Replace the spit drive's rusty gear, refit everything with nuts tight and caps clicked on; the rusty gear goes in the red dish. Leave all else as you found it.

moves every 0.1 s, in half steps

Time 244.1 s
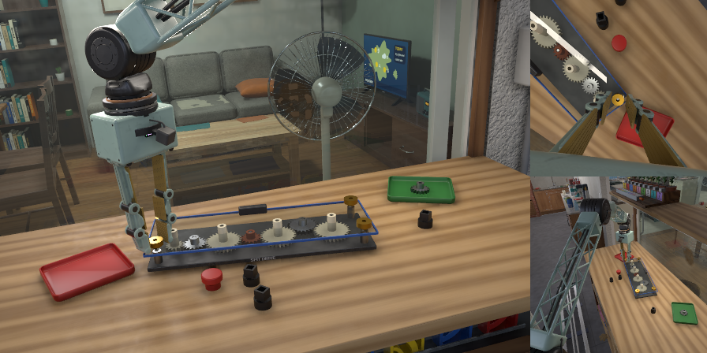C522 R440606457500600500433500426037e541476415

hold
R502502501500514500500
R500500500500546500500
R500500500500572500500
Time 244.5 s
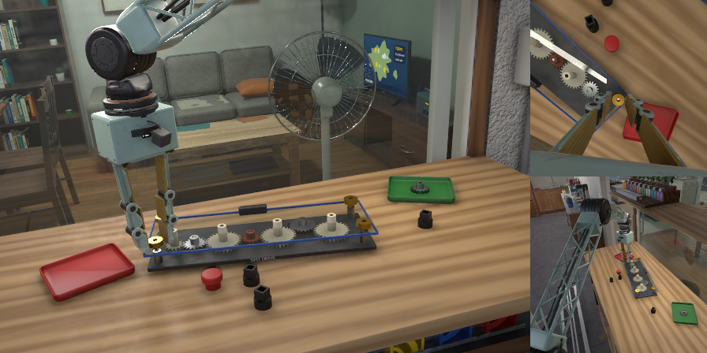C522 R440606457500600500418500442037e541476415

R500500500500582500500
R500500500500584500500
R500500500500584500500
R500500500500584500500
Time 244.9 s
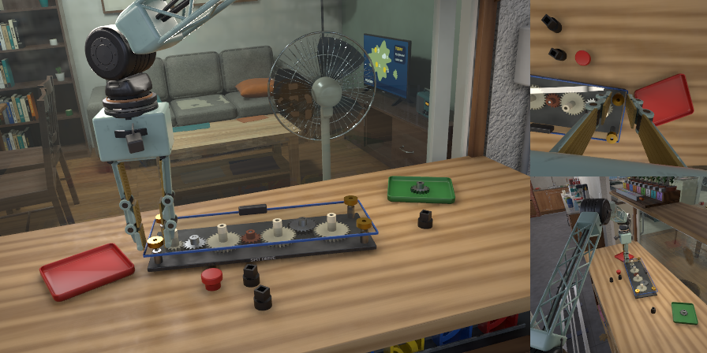C522 R440606457500600500400500500037e541476415

R500500500500584500500
R500500500500584500500
R500500500500582500500
R500500500500582500500
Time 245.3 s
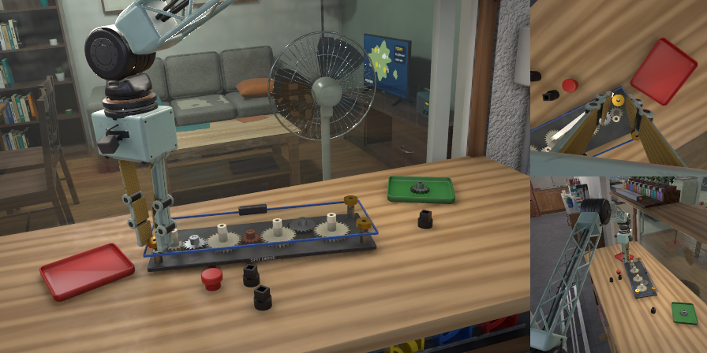C522 R440606457500600500419500558037e541476415

R500500500500584500500
R500500500500584500500
R500500500500584500500
R500500500499584502500
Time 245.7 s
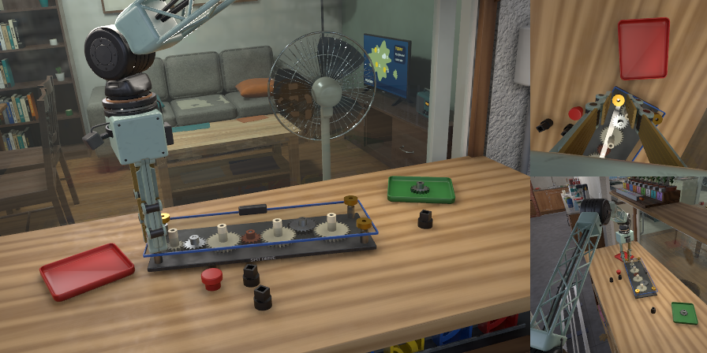C522 R440606457500600500468500595037e541477415

R500500500499584502500
R500500500500582500500
R500500500500584500500
R500500500500584500500
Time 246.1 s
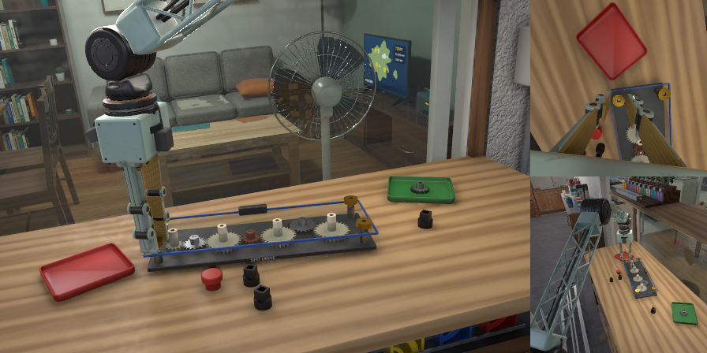C522 R440606457500600500529500596037e541476415

R500498500500584500500
R500500500500582500500
R500502500500582500500
R500500500500584500500
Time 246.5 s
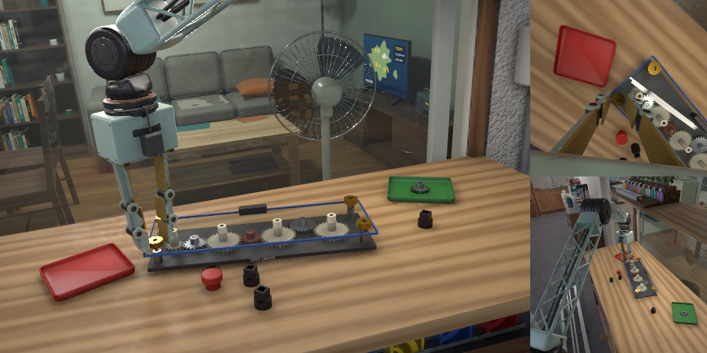C522 R440606457500600500579500562037e541476415

R500500500500584500500
R500500500500584500500
R500500500500584500500
R500500500500584500500
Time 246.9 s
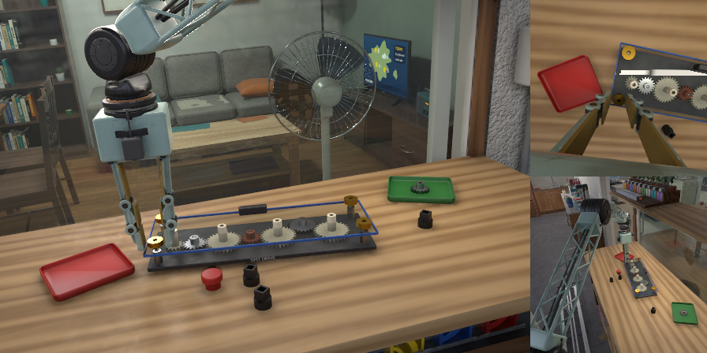C522 R440606457500600500600500504037e541476415

R500500500499582502500
R500500500499582502500
R500500500500584500500
R500500500500584500500
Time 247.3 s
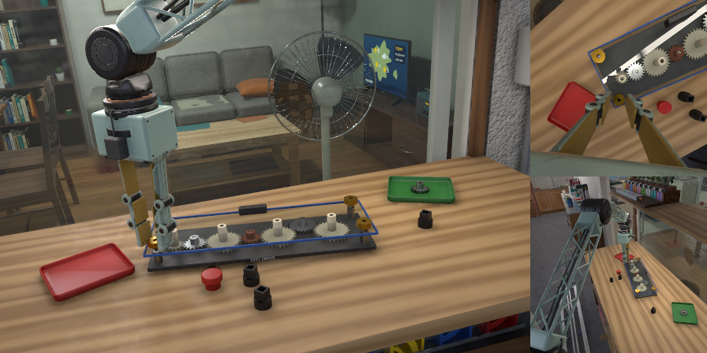C522 R440606457500600500584500445037e541476415

R500500500500584500500
R500500500500580500500
R500500500500552500500
R500500500500520500500
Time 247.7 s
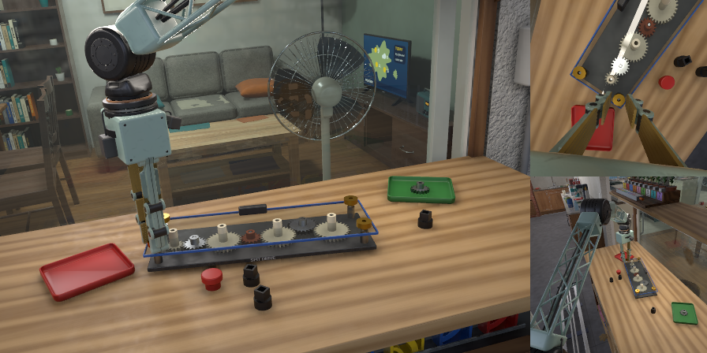C522 R440606457500600500550500413037e541476415

hold
R500500500500500500463
hold
hold
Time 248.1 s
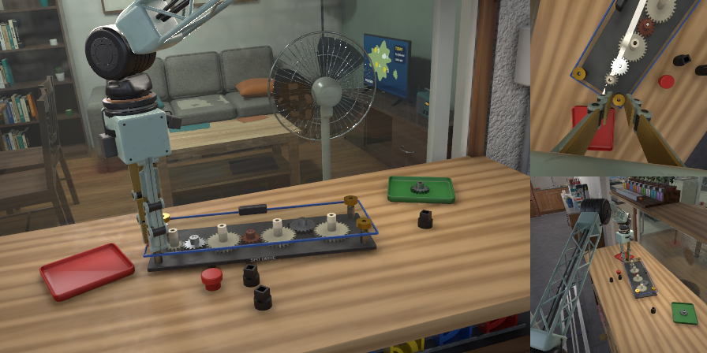C522 R440606457500600500550500413027e541476415

hold
hold
hold
hold
hold
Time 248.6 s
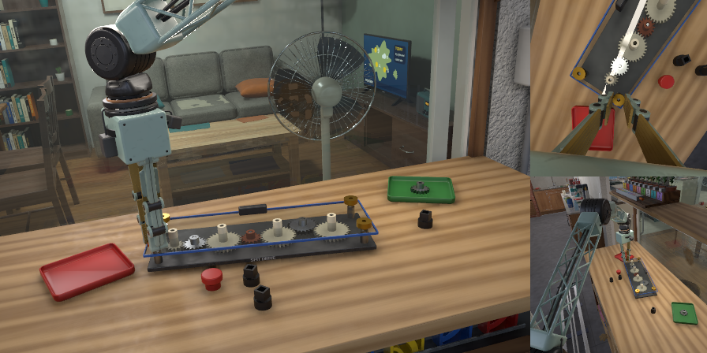C522 R440606457500600500550500413026e541476415

R500500500500464500500
R500500500500430500500
R500500500500416500500
R499500502500416500500
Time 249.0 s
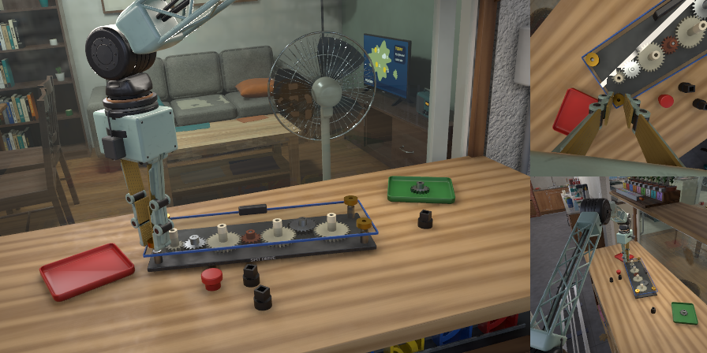C522 R440606457500600500584500446026e541476415

R499500502500418500500
R499500502500416500500
R499500502500416500500
R499500502500416500500
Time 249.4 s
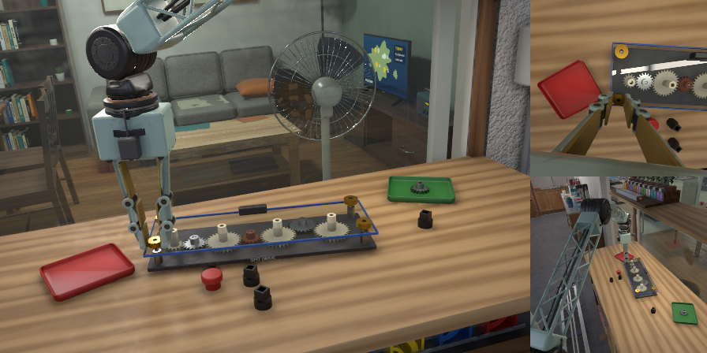C522 R441606457500600500600500505026e541476415

R497500501500418500500
R497500501500418500500
R497500501500416500500
R499500502500416500500
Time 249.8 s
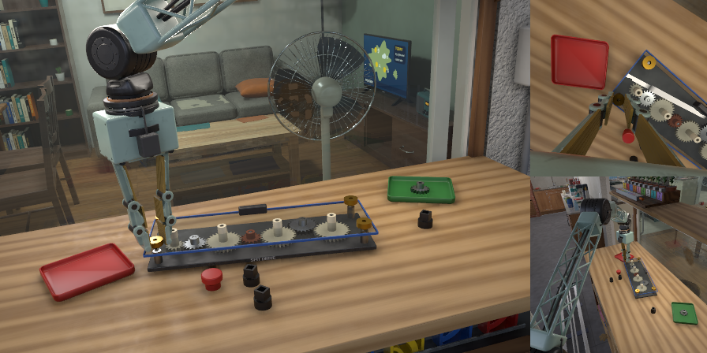C522 R441606457500600500578500562026e541476415

R497500501500416500500
R497500501500416500500
R497500501500416500500
R497500501502416501500
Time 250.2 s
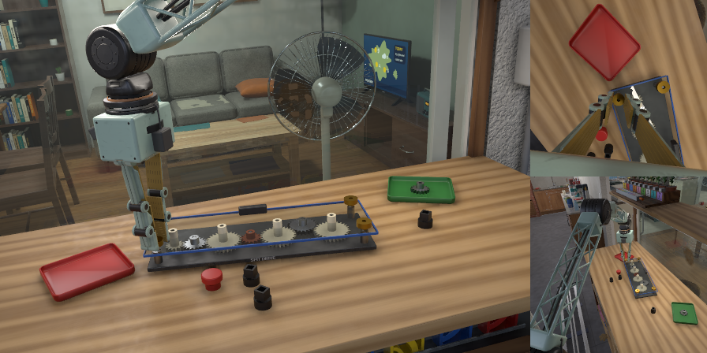C522 R441606457500600500528500596026e541476415

R497500501502416501500
R497500501500416500500
R497500501500416500500
R497500501502416501500
